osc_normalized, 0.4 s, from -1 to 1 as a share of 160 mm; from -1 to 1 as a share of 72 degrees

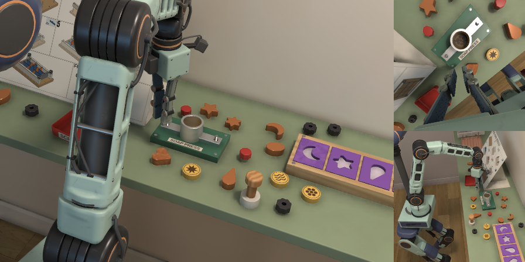R 451 133 1028, 0 0 -100, -34 -94 0, 18. Camera -412 -400 1794, 70 36 -62, 51 -85 9

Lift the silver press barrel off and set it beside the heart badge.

[0.316, -0.248, -0.010, 0.002, 0.004, 0.361, -0.02]
